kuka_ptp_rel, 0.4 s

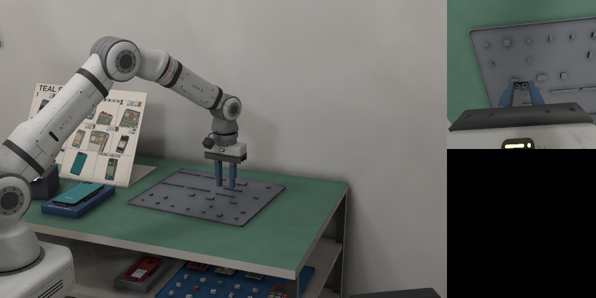R joints 27 44 79 0 56 -25, 627 -292 866, 1 0 -100, 5 100 0, 30. Torso joints 432. Base. Camera -952 -995 1539, 87 39 -31, 41 -91 -1

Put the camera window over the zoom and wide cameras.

PTP_REL {A1 -7.33, A2 -7.21, A3 12.74, A4 -0.36, A5 -5.28, A6 5.99}
GRIP(27.8)
